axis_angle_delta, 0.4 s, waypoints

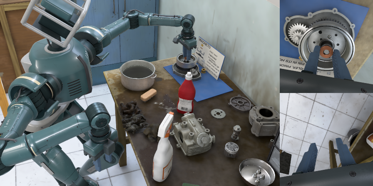R 388 -315 178, 1 0 -100, 25 97 0, 40. L 425 579 97, 5 4 -100, -74 67 -1, 26. Base. Camera 762 -902 1001, -30 73 -61, 92 38 0

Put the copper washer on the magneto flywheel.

left position: 0.0 0.0 -0.8; rotation: 0.57 -0.23 0.79 0.1; gripper: 0.0
base: 0.0 0.0 0.0
